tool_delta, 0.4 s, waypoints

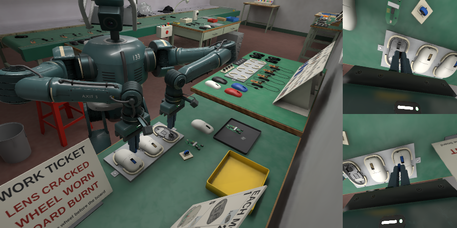R -95 497 500, -1 100 0, -62 -1 -78, 6. L 34 517 660, 0 100 0, -58 -1 -82, 6. Base. Camera 601, 4 57 82, 100 -7 0

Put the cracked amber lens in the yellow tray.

R500500500500500500501 L651529497500500473499 B500500500
